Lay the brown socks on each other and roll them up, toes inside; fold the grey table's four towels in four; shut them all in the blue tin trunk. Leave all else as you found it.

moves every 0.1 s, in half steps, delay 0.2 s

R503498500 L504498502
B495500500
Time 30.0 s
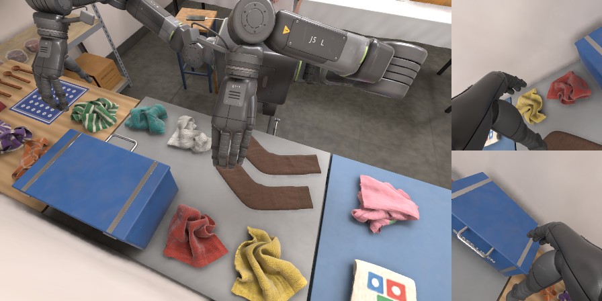C557 R392599369500600500475500403096t515488623i521606624m504606625r487607622l472604602e405571467 L498590321500600500525500597096t515512623i521394624m504394625r487393622l472396602e581565346

B483500500
R504494507 L502496506 B467500500
B455500500
B448500500
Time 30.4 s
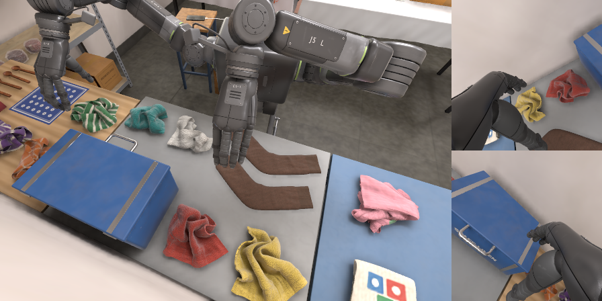C557 R392600372500600501475501403096t515488623i521606624m504606625r487607622l472604602e406571470 L499591324501600501525499597096t515512623i521394624m504394625r487393622l472396602e581565349

B448500500
B455500500
B468500501
B484500501
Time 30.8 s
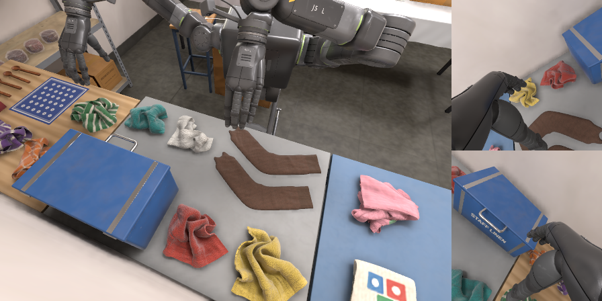C557 R399598396500600499476499403096t515488623i521606624m504606625r487607622l472604602e411572491 L505589349500600499525501597096t515512623i521394624m504394625r487393622l472396602e586564369

hold
hold
hold
hold
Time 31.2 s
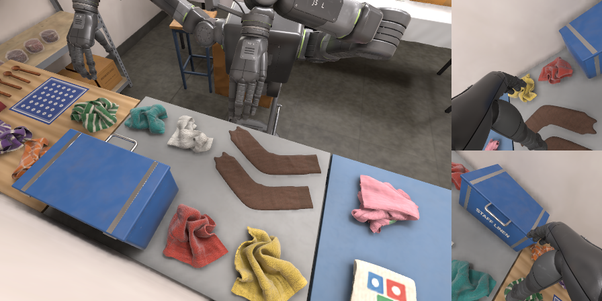C557 R400599400500600500476500403096t515488623i521606624m504606625r487607622l472604602e413571498 L506590352500600500524500597096t515512623i521394624m504394625r487393622l472396602e588565377

hold
L505496506
hold
hold
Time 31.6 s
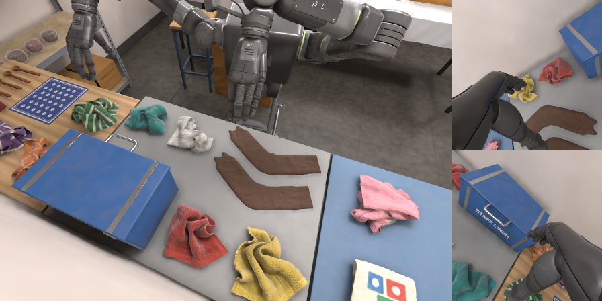C557 R400599401500600500476500403096t515488623i521606624m504606625r487607622l472604602e413571499 L506590353500600500525500597096t515512623i521394624m504394625r487393622l472396602e589565377

hold
hold
R506500498497500500500t500501500i500499500m500499500r500499500l500499500
R510504494494502502500t500506501i500494501m500493500r500493500l500495503
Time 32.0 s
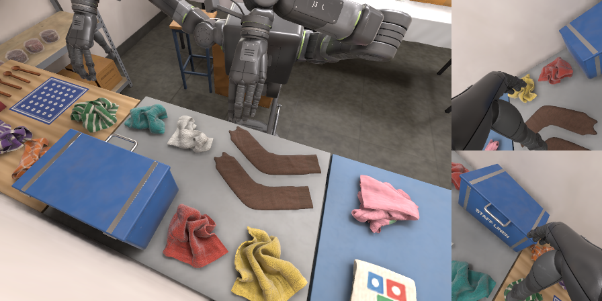C557 R400599400500600500476500403096t515488623i521606624m504606625r487607622l472604602e413571499 L506590353500600500525500597096t515512623i521394624m504394625r487393622l472396602e589565378

R516510488488502505500t500511501i500489501m500488500r500488500l500492504
R521514482484502506500t500515501i500486501m500488500r500488500
R524518476481504506500t500513500i500488500m500488500r500488500l501493503
R525520473480504507500t500512500i500489500m500488500r500488500l501493503
